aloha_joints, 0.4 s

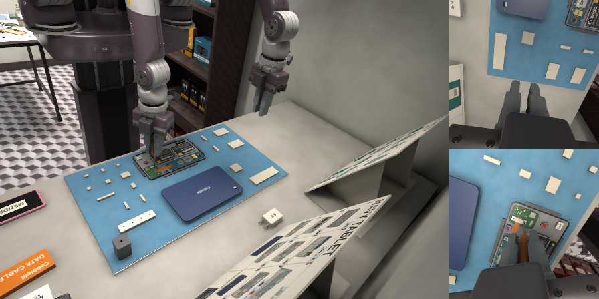R joints -20 37 37 96 2 9 76, 388 -67 93, 0 0 -100, -86 -51 0, 16. L joints 0 29 34 74 -1 42 -90, 514 201 217, 0 0 -100, -100 1 0, 14. Torso joints 868. Base. Camera 932 -361 578, -55 58 -60, 64 75 14
[0.005, 0.508, 0.597, 1.292, -0.014, 0.735, -1.576, 0.15, -0.341, 0.640, 0.654, 1.673, 0.037, 0.163, 1.335, 0.17, 0.868, 0.000, 0.000, 0.000]

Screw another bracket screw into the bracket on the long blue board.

[0.005, 0.509, 0.596, 1.291, -0.014, 0.737, -1.576, 0.15, -0.344, 0.646, 0.654, 1.681, 0.011, 0.151, 2.334, 0.10, 0.868, 0.000, 0.000, 0.000]
